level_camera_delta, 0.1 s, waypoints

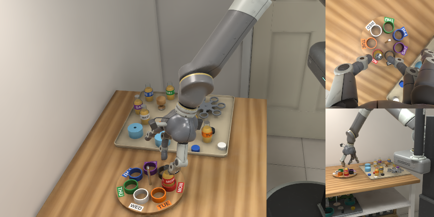R -42 743 798, -33 94 -8, -34 -4 94, 40, tips 0 -33 176, 30 113 166, 0 31 178, -30 112 167. Camera 864, -5 57 82, 100 8 0

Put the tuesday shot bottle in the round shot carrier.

R530470550502514496502t500500500i500511492m500500500r500507494
